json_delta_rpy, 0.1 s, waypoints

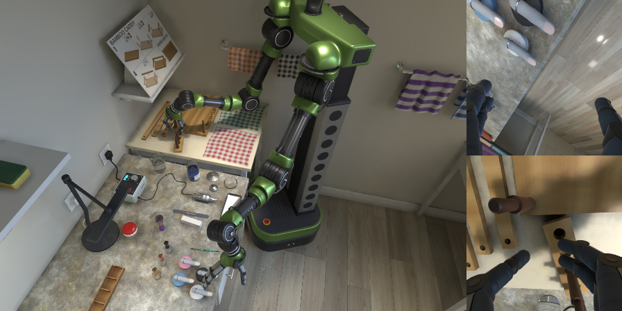R 633 -198 64, 9 -4 -99, -90 43 -10, 35, tips 0 -27 145, 12 25 147, -12 25 147. L 532 686 73, 33 34 -88, -94 6 -33, 126, tips 0 75 145, 12 -74 147, -12 -74 147. Base. Camera 603 1122 1219, -15 -67 -73, -98 22 0

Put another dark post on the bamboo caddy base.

{"right": {"position": {"x": -10.7, "y": 43.4, "z": 0.0}, "rotation": {"roll": -3.1, "pitch": -6.9, "yaw": 6.2}, "grip": 0.24, "thumb": {"thumb_x": 0.0, "thumb_y": 4.0, "thumb_z": -1.0}, "index": {"index_x": 0.0, "index_y": -3.0, "index_z": -1.0}, "middle": {"middle_x": 0.0, "middle_y": -2.9, "middle_z": -1.0}}, "left": {"position": {"x": 0.8, "y": -1.0, "z": 0.2}, "rotation": {"roll": 0.1, "pitch": -0.1, "yaw": 0.0}}, "base": {"forward": -0.1, "left": -0.1, "turn_left": 0.0}}
